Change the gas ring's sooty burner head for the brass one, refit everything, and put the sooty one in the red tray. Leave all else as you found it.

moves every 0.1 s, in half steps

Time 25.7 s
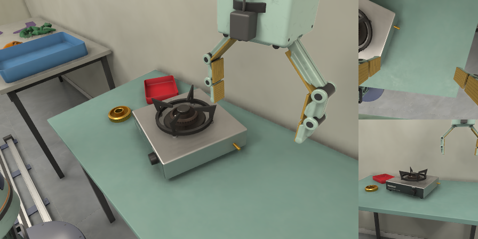C537 R529571345500600500566500424176e430423355

R500500500500500500460
R496502509500500500460
R490502524500500500460
R482506547500496500460
R473508570500490500460
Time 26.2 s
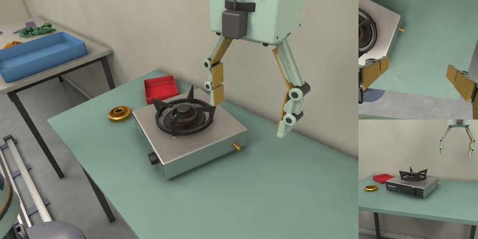C537 R526572352500600500567500426139e429422358

R467510587500484500460
R462510596500482500460
R462512596500480500460
R462512598501478502460
R462510598501480502460
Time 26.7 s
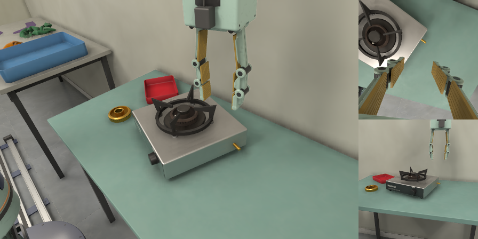C537 R516575378501600499579499439067e424418371

R462514598501480502460
R460514595502478500464
R463516594504478501500
R462518596503480503500
R464522596503480503500
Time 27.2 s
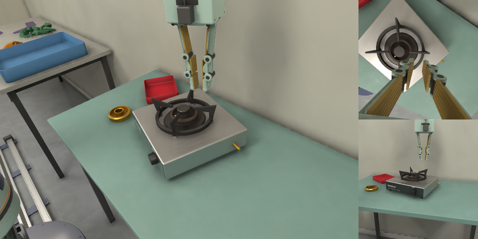C537 R506580404500600499590499456024e420416386

R463526592502482500500
R467528585502484500500
R474532564504490501500
R487532538504496501500
R494522515
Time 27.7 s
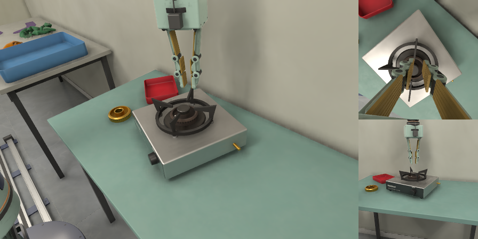C537 R499588421501600499594499465024e420418397

hold
hold
hold
R500502502
R495506511
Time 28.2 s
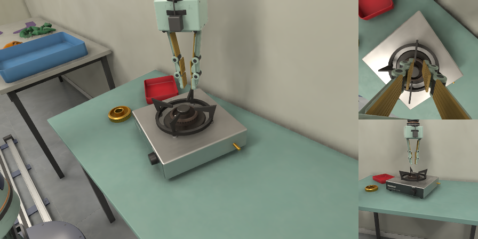C537 R499588421500600500594500465024e420418397

R491514520
R491530518
R494544507
R500552500
R500552500
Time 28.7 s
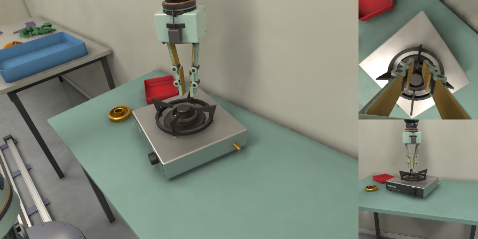C537 R497599424500600500594500465024e424423401

R500544500
R500534500
R500518500
hold
hold
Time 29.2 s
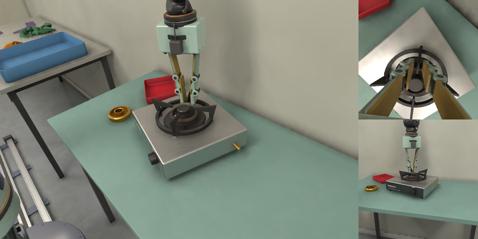C537 R497605424500600500594500465024e428427402

R500500500500498500476
hold
hold
hold
hold
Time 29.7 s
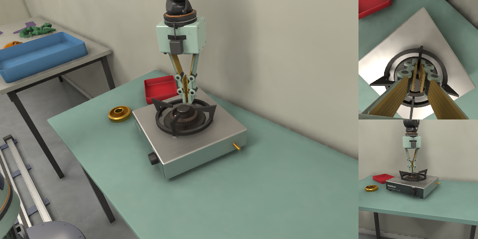C537 R497605424500600500594500466005e428427402

hold
hold
hold
hold
hold
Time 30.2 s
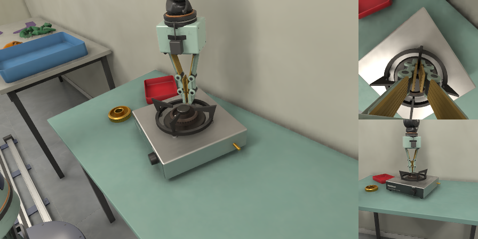C537 R497605424500600500594500466005e428427402

hold
hold
hold
R502484500
R502466499
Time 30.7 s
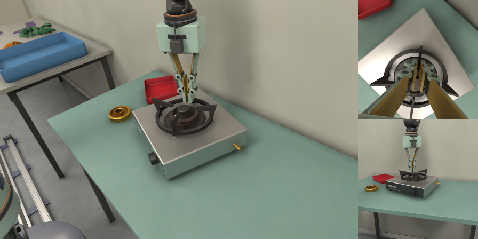C537 R497603424500600501594500465005e428426401

R509438490
R521422480
R540422462
R560438449
R573464435
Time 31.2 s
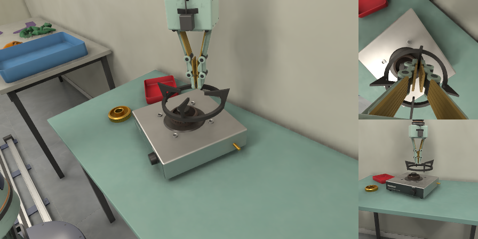C537 R507586415499600501594501466005e424421394

R578486433
R579500431
R577506430
R577514430497502497500
R579520431
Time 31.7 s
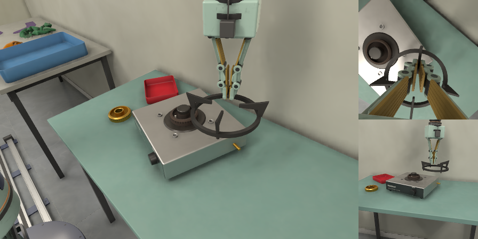C537 R528588397498600502594502465005e436430384

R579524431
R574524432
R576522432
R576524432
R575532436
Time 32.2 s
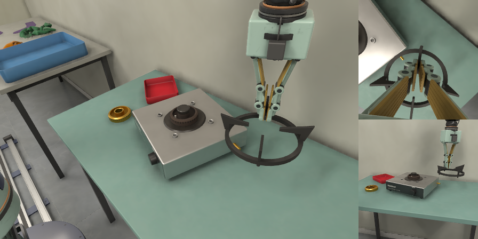C537 R549596379498600502594502465005e450446373

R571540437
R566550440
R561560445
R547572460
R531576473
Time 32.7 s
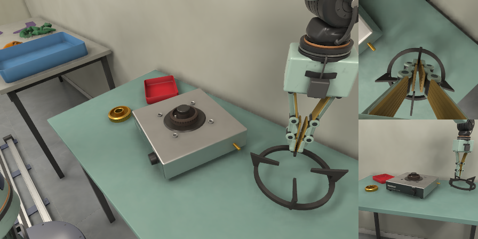C537 R565611365498600501594502465000e463467365

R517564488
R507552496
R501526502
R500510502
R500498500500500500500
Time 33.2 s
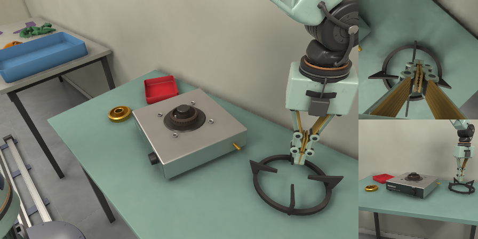C537 R567620363500600500594500465000e466474364

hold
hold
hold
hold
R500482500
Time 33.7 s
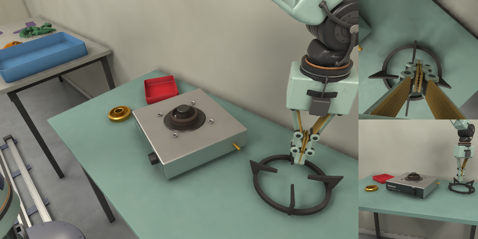C537 R567619363499600501594501465000e466474364

R497464503
R480448514500496500500
R461444525500492500540
R437446540500484500540
R422456551500476502540
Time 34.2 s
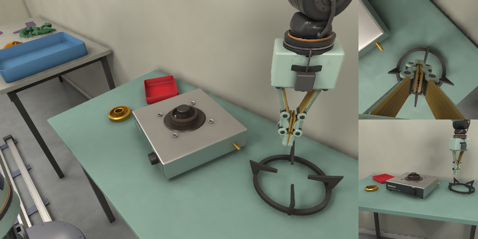C537 R557606370501600501596499473003e459460367

R412468559500472502540
R409474560499470504540
R407474560499468504540
R409478560499468504540
R409478560501470504540
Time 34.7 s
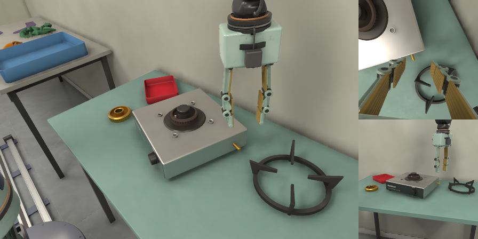C537 R532599386502600499600498502074e444438377

R409478560501470504540
R409480560501470506527
R409484562501470506500
R409488560501470504500
R409492560501470504500
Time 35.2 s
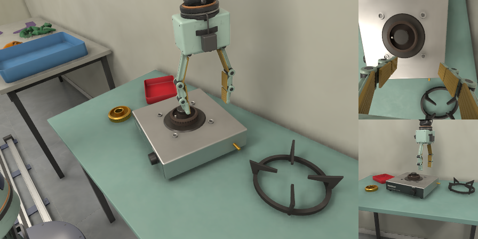C537 R508595402502600499596498529108e429424386

R412502559501474504500
R421514553501480506500
R446524536501488506500
R472528520
R490522506
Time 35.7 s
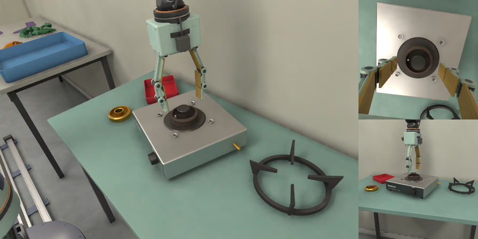C537 R492599412501600499591500542108e423420394

hold
hold
hold
R502512500
R502526500
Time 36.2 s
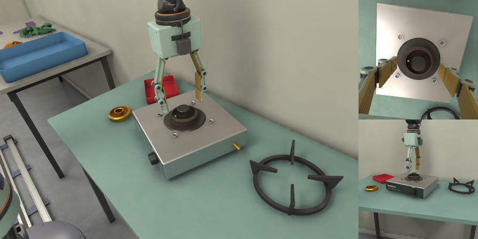C537 R492601412499600500591501541108e425421394

R502540500
R502542500
R500536500
R500528500
R500514500
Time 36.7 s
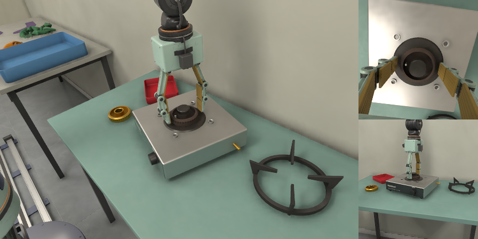C537 R493610412499600500591501541108e430427395

hold
hold
R500498500500500498474
R500500500
R500500500500500500500
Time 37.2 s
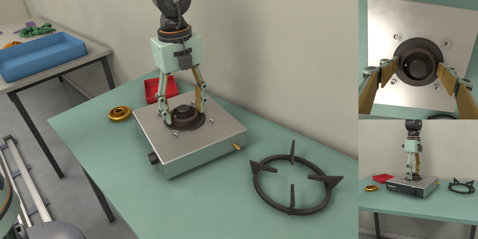C537 R493611412500600500591500541095e430427395

R500500500
hold
hold
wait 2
R502496500
R502490500
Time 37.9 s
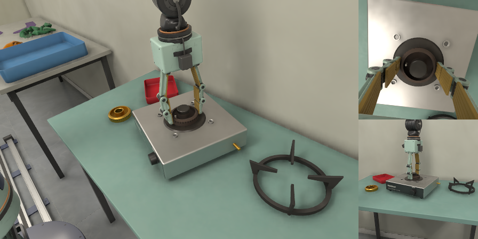C537 R493611412500600500591500541091e430427395

R502484500
R502480500
R502476500
R500476500
R500466500
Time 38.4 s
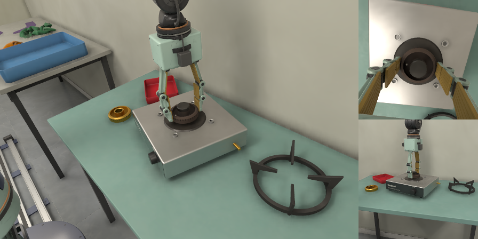C537 R493608412501600500591499541091e429425395

R500468500
R500474500499500504500
R500482500
R500484500
R500488500
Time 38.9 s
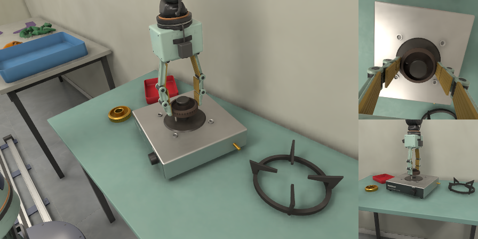C537 R493602412499600500591501541091e426423394

R500496500
hold
R500504500
hold
hold
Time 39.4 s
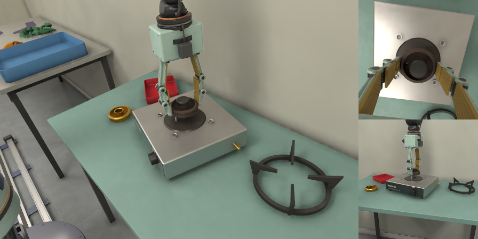C537 R493603412499600500591501541091e426423394

hold
R496488507
R493478519500502500500
R485476544500510500500
R477482569500522500500
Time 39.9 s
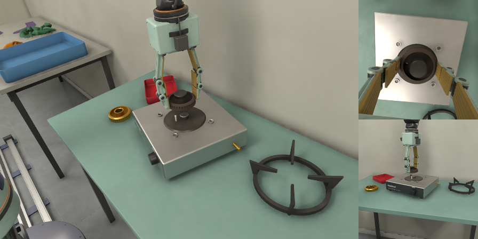C537 R491599418500600500593500536091e423421396

R471492586500534500500
R469498593500542500500
R468504597502546500500
R468506599502548500500
R468508597504548501500
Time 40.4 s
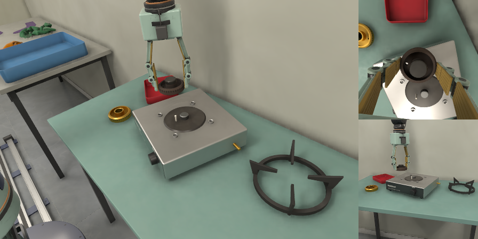C537 R482599444500600499600500495091e418421412

R468512597504548501500
R469514595504548501500
R469514595504550501500
R471518596502548500500
R471524596502548500500
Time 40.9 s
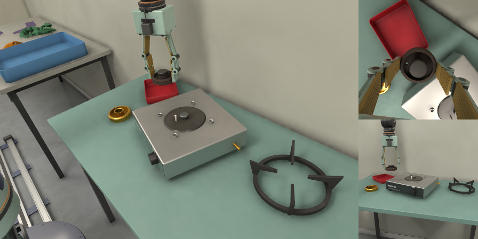C537 R474604469500600499587500451091e414425428

R471530594502548499500
R472536588504546499500
R475546576504540499500
R479554561504530501500
R487548536504516501500
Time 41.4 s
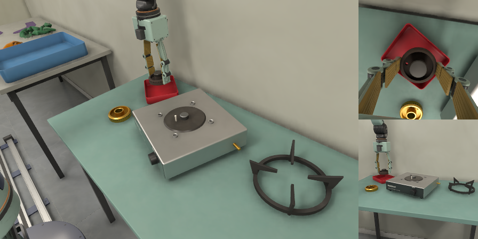C537 R467616490500600499564499424091e413435445

R496534516
R501518502
R500504498
hold
hold
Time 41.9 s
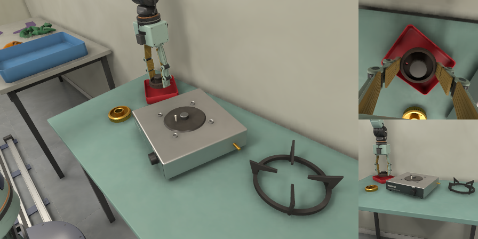C537 R466620490500600500564501423091e415438447

R500512498
R499528498
R498542500
R498542500
R500530500
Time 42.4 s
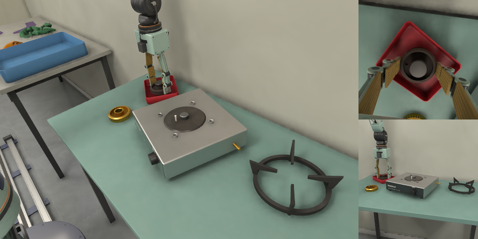C537 R466629490499600500564500423091e418444450

R500518500
R500506500
hold
hold
R500502500500500500515
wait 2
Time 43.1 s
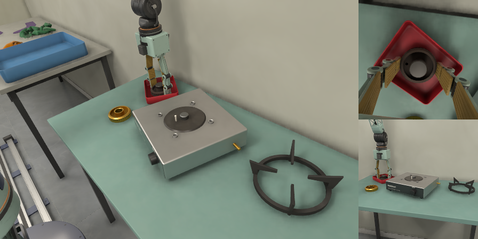C537 R466630490500600500564500423096e419445450

hold
hold
hold
R500492500
R500480500
R500472500
